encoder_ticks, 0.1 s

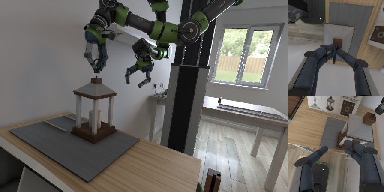R joints 2 -41 133 40 -69 48, 348 -168 240, 69 -3 -72, 21 -95 24, 41, tips 0 -29 145, 12 29 147, -12 29 146. L joints -55 38 66 -30 -82 -127, 478 -275 298, -6 1 -100, 100 0 -6, 5, tips 0 10 145, 12 -12 148, -12 -11 147. Torso joints 813. Base. Camera 907 157 314, -88 -42 -20, -45 89 11
2071,1584,3556,2500,1259,2599,41,0,-29,145,12,29,147,-12,29,146,1417,2478,2798,1709,1110,607,5,0,10,145,12,-12,148,-12,-11,147,813,0,0,2048

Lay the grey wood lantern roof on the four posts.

2072,1585,3556,2501,1258,2598,41,0,-30,145,12,29,147,-12,29,146,1415,2477,2796,1707,1115,611,0,0,-20,126,12,15,133,-12,15,133,813,0,0,2048
